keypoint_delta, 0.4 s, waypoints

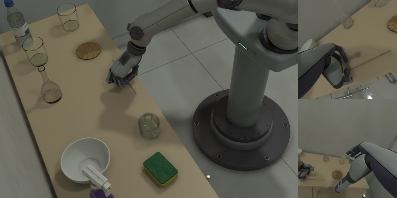R -114 751 1227, -29 84 -47, -92 -38 -12, 106, tips 16 -12 136, 28 115 137, 5 116 138, -18 116 134. L -161 1045 944, 7 100 7, 83 -9 56, 3, tips 17 -33 112, 25 -69 114, 6 -36 99, -11 -31 88. Camera 1855, -6 77 63, 100 7 0

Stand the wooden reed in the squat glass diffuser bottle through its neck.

R500500500 L509517505505500503498501498t500501499i500500500m500500500r500501500
